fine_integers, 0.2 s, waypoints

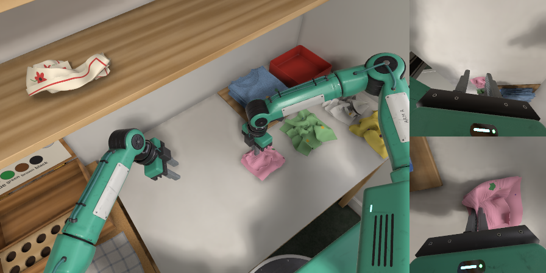R 552 -142 18, -7 0 -100, -100 -6 7, 4. L 574 174 161, -18 -43 -88, 92 -38 0, 38. Base. Camera 134 279 938, 52 -26 -81, -53 -84 -7
55187,-14155,1793,22466,-21247,-825,364,57357,17385,16140,23393,15679,-5835,3842,0,0,0

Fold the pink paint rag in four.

55202,-14146,1848,22453,-21248,-815,82,57427,17449,16232,23454,15618,-5759,3842,0,-4,-3
